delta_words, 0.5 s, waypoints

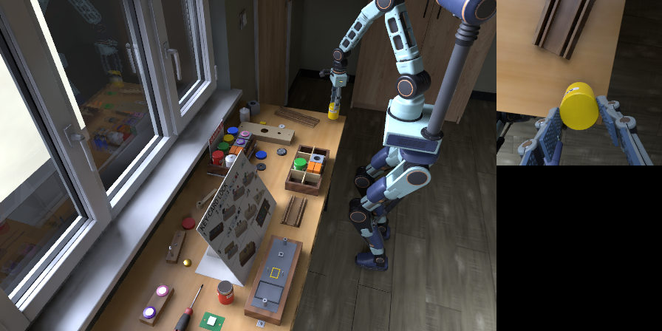R 425 1104 1742, 0 100 0, -8 0 100, 53. Base. Camera 1214, -2 66 75, 100 3 0

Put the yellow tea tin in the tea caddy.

R left 27 up 60 near 51 cw 10 close 9 B500500500
